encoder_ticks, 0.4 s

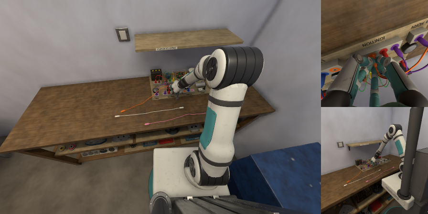R joints 1 25 114 54 18 -78, 657 57 62, 48 25 -84, 74 40 54, 5, tips 0 -11 143, 11 -1 148, 6 9 144, -6 8 145, -9 -3 148. Torso joints 587. Base. Camera 13 184 724, 58 -2 -81, -3 -100 0
2056,2335,3349,2662,2257,1162,5,0,-11,143,11,-1,148,6,9,144,-6,8,145,-9,-3,148,587,0,0,2048

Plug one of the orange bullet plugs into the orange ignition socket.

2054,2354,3343,2687,2249,1138,22,0,9,128,-30,10,110,-14,-19,116,15,-21,113,31,10,109,587,0,0,2048
